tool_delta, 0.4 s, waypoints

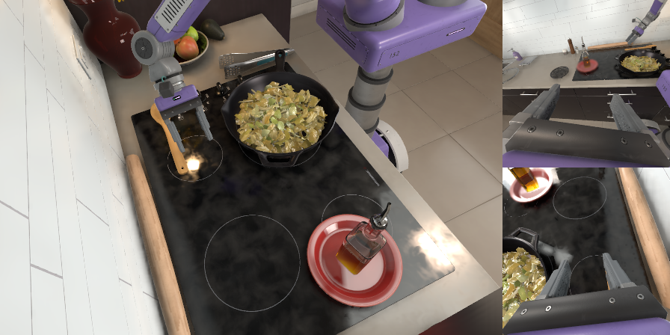R -173 567 453, 29 77 -57, -89 1 -45, 61. L 650 348 532, -75 38 -53, -43 33 84, 94. Camera 670, -5 84 55, 100 7 0

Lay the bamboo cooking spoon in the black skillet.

R425538483500499500501 L500500500
